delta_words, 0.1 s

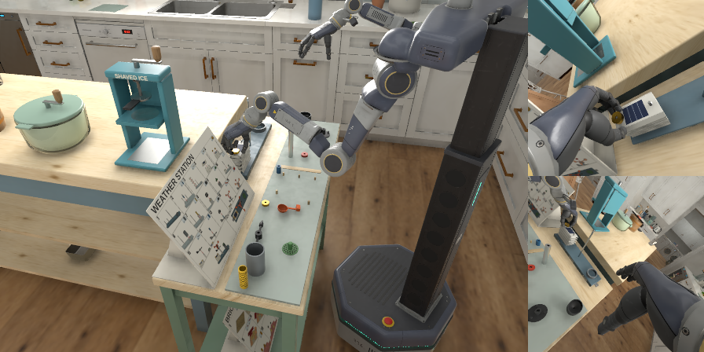R 198 587 1579, -17 98 -3, -97 -17 -19, 96, tips 15 -12 123, 21 106 124, 4 106 125, -13 107 122, -28 104 102. L -118 788 1196, 0 100 1, 99 0 -13, 30, tips 15 -24 125, 24 -68 126, 6 -70 125, -10 -40 66, -21 -39 60. Base. Camera 1705, -1 61 80, 100 2 0

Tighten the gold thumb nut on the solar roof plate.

R left 1 L down 2 tipnear 1 ccw 22 open 1t500500500i500498500m500501500r500500500l500500500 B500500500
